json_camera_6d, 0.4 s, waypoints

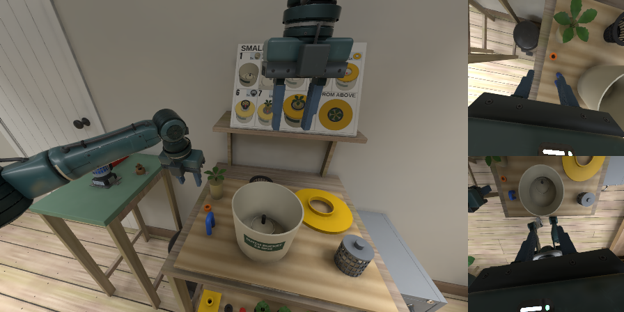R 100 -59 299, 0 86 51, 100 0 0, 42. L -137 78 536, 5 71 71, 98 11 -17, 46. Base. Camera 529, 0 -86 -51
{"right": {"position": [0.100, -0.059, 0.299], "rotation": [-0.003, -0.515, 0.857, 1.000, 0.000, 0.003], "gripper": 0.042}, "left": {"position": [-0.137, 0.078, 0.536], "rotation": [0.199, -0.699, 0.687, 0.979, 0.107, -0.175], "gripper": 0.046}, "base": [0.000, 0.000, 0.000]}

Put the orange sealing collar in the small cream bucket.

{"right": {"position": [0.199, 0.045, 0.349], "rotation": [0.078, -0.512, 0.856, 0.997, 0.044, -0.064], "gripper": 0.042}, "left": {"position": [-0.098, 0.163, 0.613], "rotation": [0.199, -0.701, 0.685, 0.979, 0.107, -0.175], "gripper": 0.044}, "base": [0.000, 0.000, 0.000]}
